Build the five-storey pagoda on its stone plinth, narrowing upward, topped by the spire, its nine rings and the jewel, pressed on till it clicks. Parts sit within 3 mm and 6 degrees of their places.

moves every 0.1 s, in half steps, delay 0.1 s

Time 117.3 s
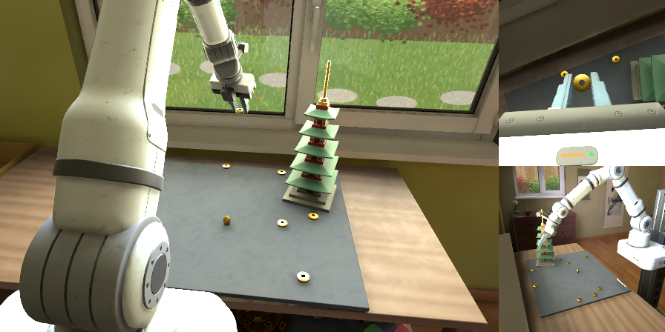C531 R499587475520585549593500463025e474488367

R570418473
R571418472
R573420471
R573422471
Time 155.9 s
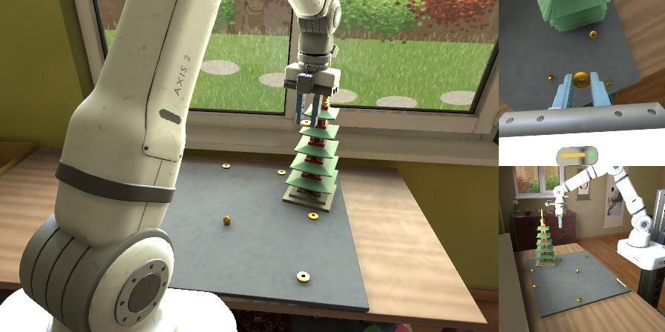C531 R535578428500600499586500449024e491484353

R531404553
R532408557
R534414563
R537422569
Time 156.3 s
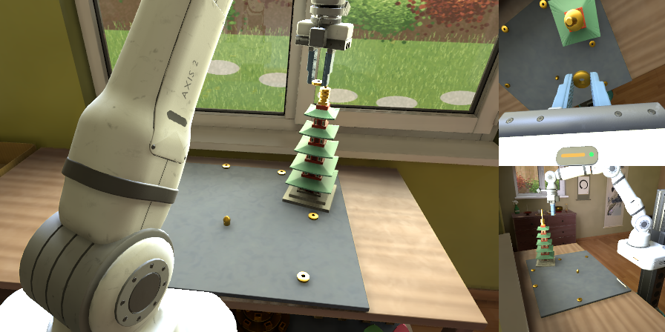C531 R541557439500600499586500448024e494488359

R537448566
R532476557
R520504535
R509518516
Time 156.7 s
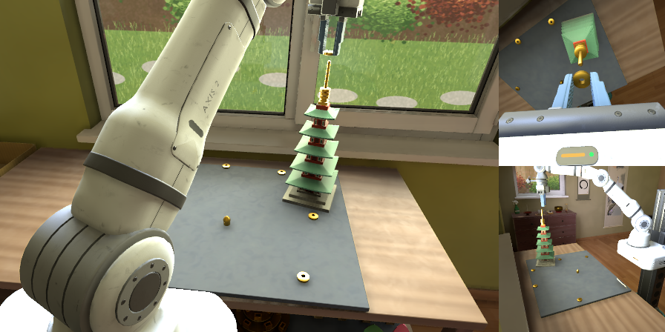C531 R549545453500600499586500448024e503505374

R503514503
hold
hold
hold
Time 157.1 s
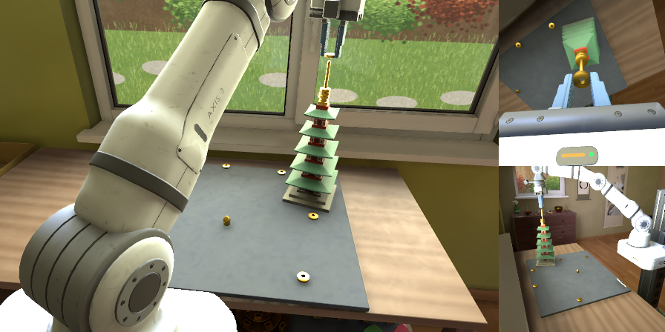C531 R549548454500600499586500448024e504505374

R500504500
R500508500
R500510500
R500508500
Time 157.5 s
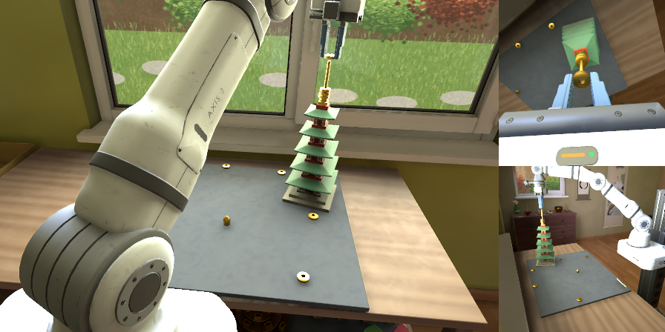C531 R549549454500600499586500448024e504505374

R500510500
R500514500
R500532497
R501550499
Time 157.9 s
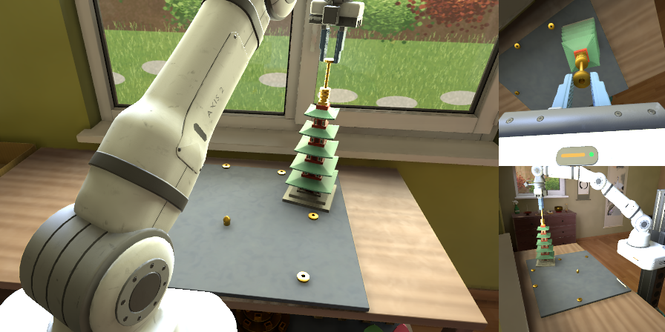C531 R549552454500600499586500448024e503504374

R500562500
R500560500
R499546499
R499528499
